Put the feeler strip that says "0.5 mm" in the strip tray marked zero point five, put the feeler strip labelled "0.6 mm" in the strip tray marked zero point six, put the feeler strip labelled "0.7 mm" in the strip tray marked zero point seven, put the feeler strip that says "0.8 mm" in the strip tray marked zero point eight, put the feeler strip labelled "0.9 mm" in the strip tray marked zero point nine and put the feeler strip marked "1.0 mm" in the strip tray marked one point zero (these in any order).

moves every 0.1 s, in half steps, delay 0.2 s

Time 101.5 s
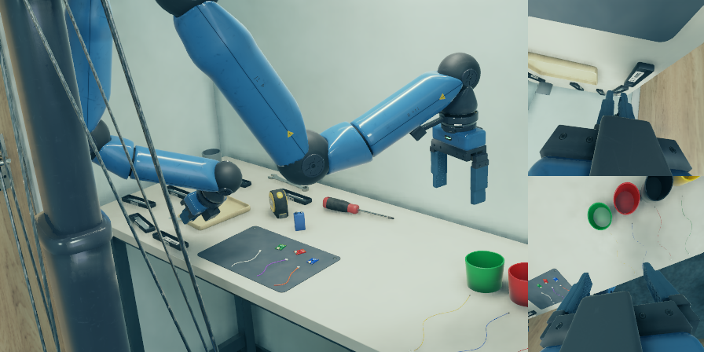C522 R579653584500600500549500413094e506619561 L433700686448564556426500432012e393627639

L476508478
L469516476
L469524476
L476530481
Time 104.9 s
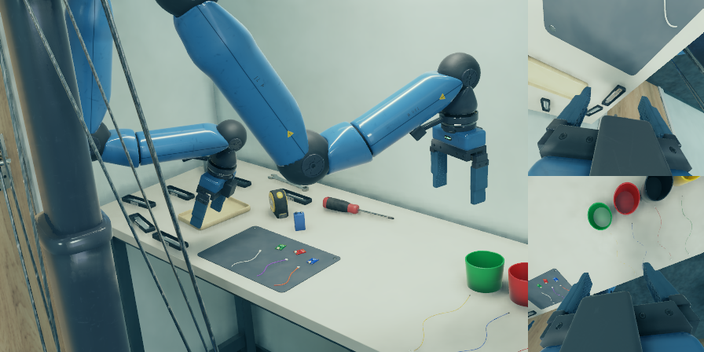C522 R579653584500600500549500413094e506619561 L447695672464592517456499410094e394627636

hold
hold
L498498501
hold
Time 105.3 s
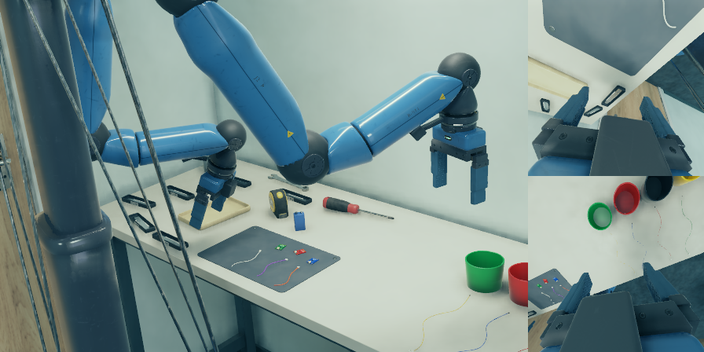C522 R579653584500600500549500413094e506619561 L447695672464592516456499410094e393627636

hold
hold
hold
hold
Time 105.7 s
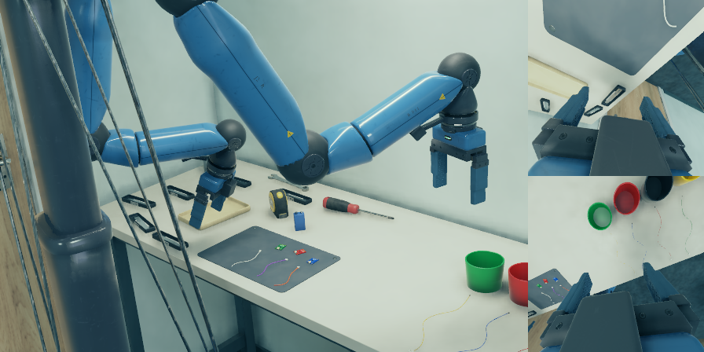C522 R579653584500600500549500413094e506619561 L446694672464592516456499410094e393627636

hold
hold
hold
hold
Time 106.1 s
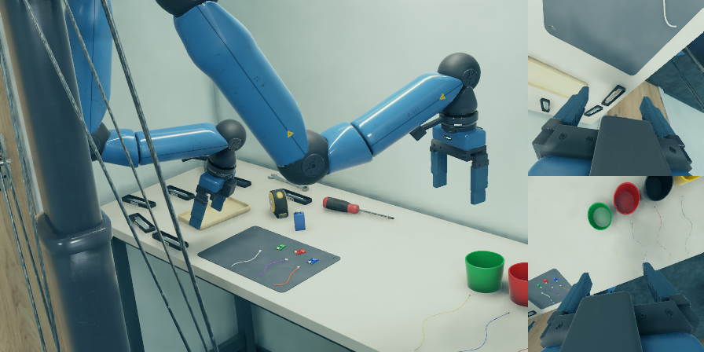C522 R579653584500600500549500413094e506619561 L446694672464592516456499410094e393627636

hold
hold
hold
hold
hold
L500500500
done
